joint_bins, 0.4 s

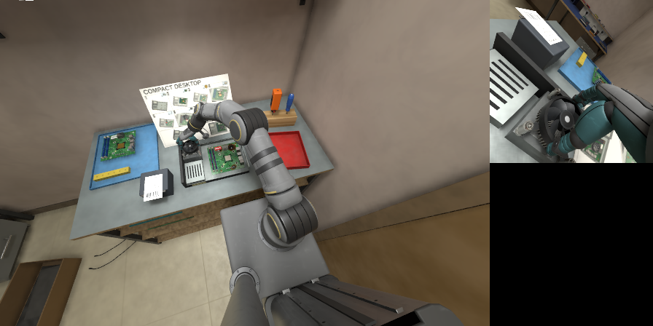R joints -9 60 16 65 30 47 -90, 546 270 83, 0 2 -100, 7 100 2, 70, tips 12 -1 105, 18 82 106, 2 80 105. Torso joints 588. Base. Camera 5 141 744, 48 -14 -86, -28 -96 0

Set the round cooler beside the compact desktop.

128 128 128 128 128 128 128 229 127 100 129 129 146 126 128 141 129 128 128 128 128
